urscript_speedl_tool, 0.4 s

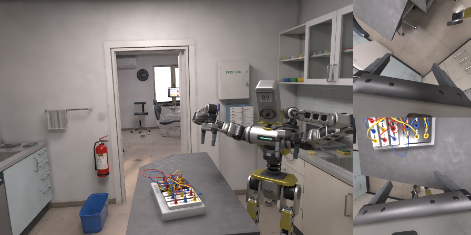R 173 389 1485, -16 97 -18, -42 10 90, 110. L 523 389 1186, -16 97 -18, 89 22 39, 110. Base. Camera 679, -1 15 99, 100 4 0

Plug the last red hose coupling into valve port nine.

halt
